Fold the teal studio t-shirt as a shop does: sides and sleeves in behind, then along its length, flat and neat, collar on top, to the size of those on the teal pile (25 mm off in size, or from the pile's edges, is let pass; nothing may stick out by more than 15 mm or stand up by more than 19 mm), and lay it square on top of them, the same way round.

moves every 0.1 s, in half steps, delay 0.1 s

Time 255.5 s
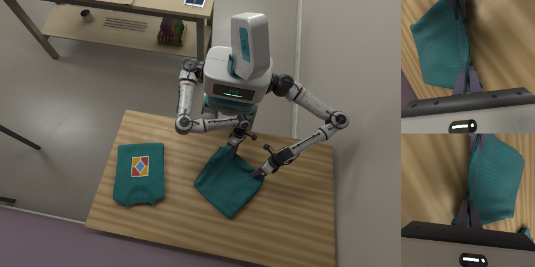C566 R544837358488589457438459433005e478768378 L572837331458589484562541567009e664765380

hold
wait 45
L500500500500500500525
hold
hold
hold
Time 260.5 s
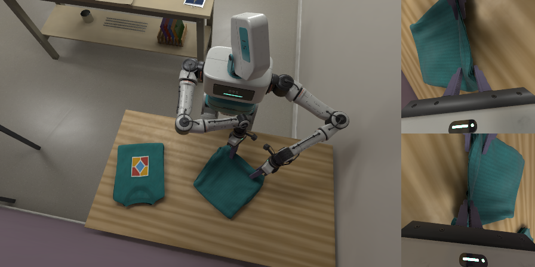C566 R544837358488589457438459433005e478768378 L572837331458589485562541567035e664765380

L500500500500500500510
L506490502
L511478505
L514472504
L512476503
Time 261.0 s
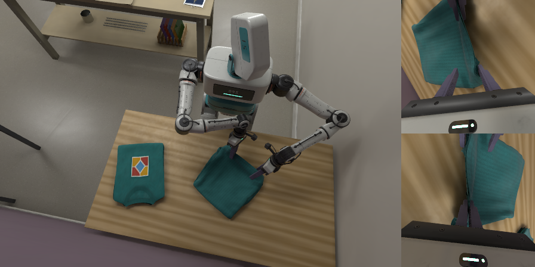C566 R544837358488589457438459433005e478768378 L573834332458589484562541567060e665764381

L512476503
L512472503
R496490500503500499500 L514470504
R491480500503502497500 L517468505
R489472500506506496500 L515466505
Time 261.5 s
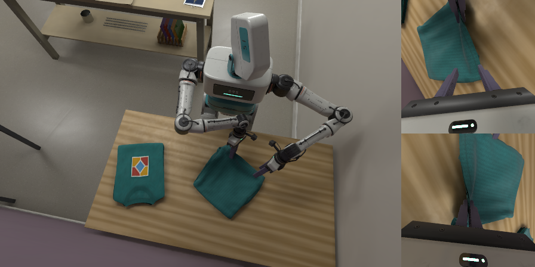C566 R543836357488590458437460433005e477767378 L577826333458589484562541567060e668762385

R487468501507506494500 L515468506
R483462499509506495500 L514472508503498499500
R480458500509506495500 L511472509503494497500
R477456499509508495500 L510476511506488496500
R475454498509508493500 L510478513508482497500
